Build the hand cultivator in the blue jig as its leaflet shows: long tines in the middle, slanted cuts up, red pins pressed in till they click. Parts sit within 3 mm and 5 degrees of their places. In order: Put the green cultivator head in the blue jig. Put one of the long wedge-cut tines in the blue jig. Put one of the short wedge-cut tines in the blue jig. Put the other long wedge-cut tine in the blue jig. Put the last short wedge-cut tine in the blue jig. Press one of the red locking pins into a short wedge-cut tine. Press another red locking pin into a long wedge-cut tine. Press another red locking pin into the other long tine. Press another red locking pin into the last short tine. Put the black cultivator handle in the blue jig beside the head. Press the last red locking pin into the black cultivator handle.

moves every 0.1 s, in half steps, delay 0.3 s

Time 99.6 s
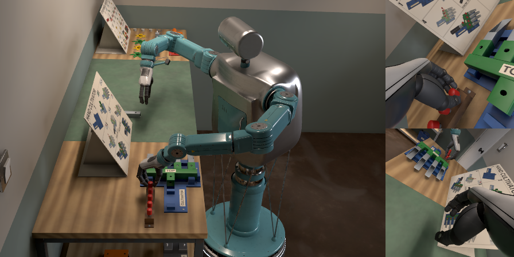C530 R460749737500600500480500402047t515515625i524578626m506578626e486714828 L474771609500600500595500470013t516468625i524440626m506440626e567712600

L500494500t502480493i499506497m499508496
L500486500t501485495i499505498m499507497
L500474500i499506498
L502462499m500508497
L505432503i498507498
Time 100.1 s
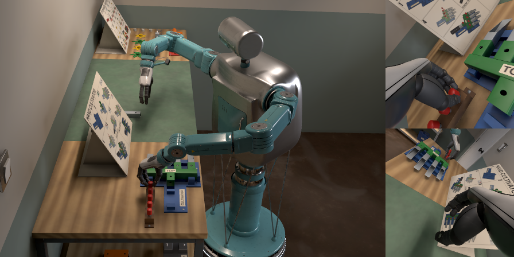C530 R460749737500600500480500402047t515515625i524578626m506578626e486714828 L474770609500600500595500470009t516466624i524442625m506441625e568712600

L513412513t501486496e515452499
L540428537
L570462563t501485495i499507497
L586488574t501484494i499508497m499509496
L590496579t501482493m499510495e573476486
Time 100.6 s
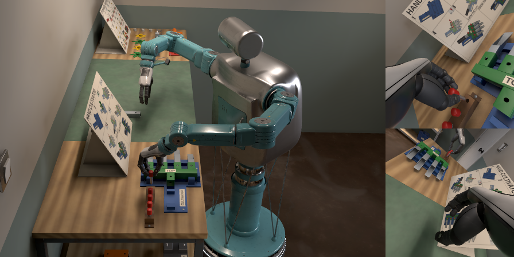C530 R460749737500600500480500402047t515515625i524578626m506578626e486714828 L476755611499600500595501470009t516466624i523442625m506441625e572703599

L591500581t502481493i498509497
L591502581
L586508574
L575516566
L548528543e521500499
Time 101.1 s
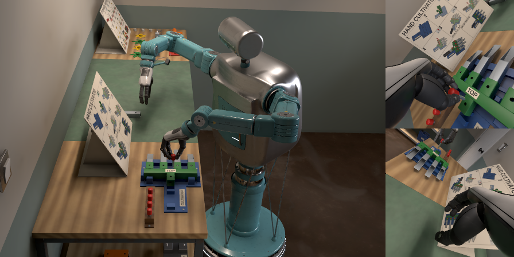C530 R460749737500600500480500402047t515515625i524578626m506578626e486714828 L499752631499600500596501470009t516465624i524442625m506441625e591698596

L522534520e506504498
L504524507
hold
hold
hold
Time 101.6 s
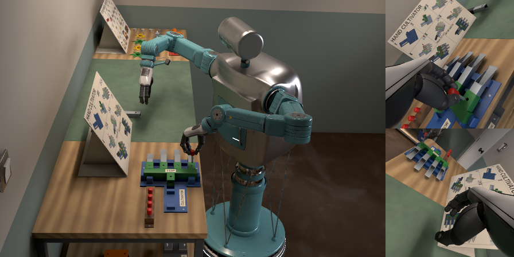C530 R460749737500600500480500402047t515515625i524578626m506578626e486715828 L513758643500600500596500470009t516465624i524442625m506441625e596699595

Lt501482494
hold
L499500498
hold
hold
hold
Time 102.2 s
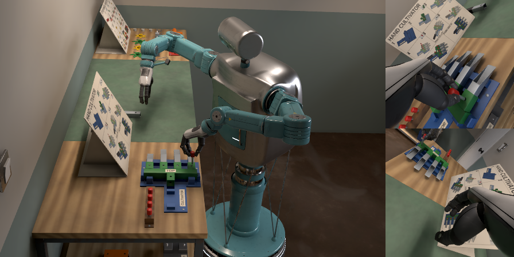C530 R460749737500600500480500402047t515515625i524578626m506578626e486715828 L513758643500600500595500470009t516466624i524442625m506441625e596699595

L502504499499500504500
L502508499501500508500
L500510500
L497508499
L496508499
L496510499
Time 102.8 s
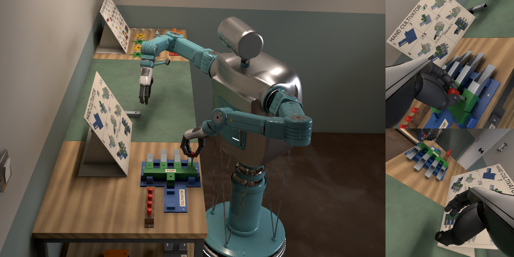C530 R460749737500600500480500402047t515515625i524578626m506578626e486715828 L513759642496600501595504470009t516466624i524442625m506441625e597701594

L497510499
L502510499
hold
hold
hold
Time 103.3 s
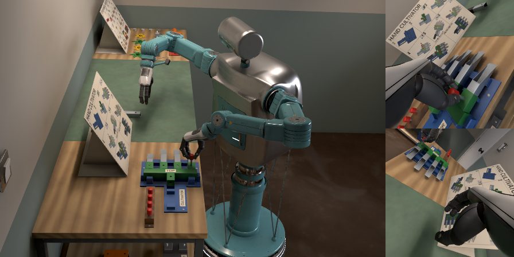C530 R460749737500600500480500402047t515515625i524578626m506578626e486715828 L512761642496600501595504470009t516466624i524442625m506441625e597702594

L500510500t501474489i497514494m500513494
L500520500t502472488i497515494m500514493
L500524500t502471488m500515493
L500528500500500500500
L500528500t503471487
